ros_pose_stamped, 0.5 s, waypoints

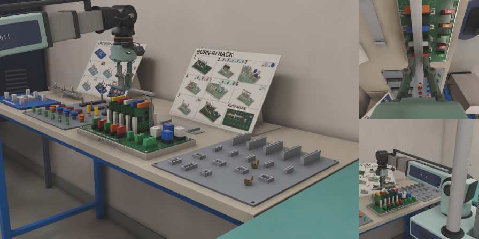R 658 42 162, 0 1 -100, -100 1 0, 17. Base. Camera -149 -1077 390, 67 70 -25, 73 -69 0
pose: {position: {x: 0.6576, y: 0.0424, z: 0.1619}, orientation: {x: -0.705, y: 0.709, z: 0.002, w: 0.002}}
gripper: {position: 0.0172}
base: {forward: 0.0000, left: 0.0000, turn_left: 0.000}

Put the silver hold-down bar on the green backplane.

pose: {position: {x: 0.6584, y: 0.0416, z: 0.1574}, orientation: {x: -0.705, y: 0.709, z: -0.003, w: -0.002}}
gripper: {position: 0.0000}
base: {forward: -0.0002, left: 0.0000, turn_left: 0.000}
